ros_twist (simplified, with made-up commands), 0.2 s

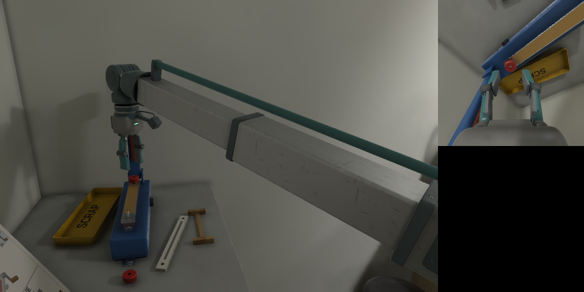R 651 -782 154, 0 0 -100, 59 81 0, 44. Base. Camera 556 68 458, -17 -94 -30, -98 18 -1

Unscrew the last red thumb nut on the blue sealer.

twist: {linear: {x: -0.001, y: -0.001, z: -0.091}, angular: {x: 0.00, y: 0.00, z: 0.00}}
gripper: {position: 0.044}
cmd_vel: {linear: {x: 0.000, y: 0.000}, angular: {z: 0.00}}
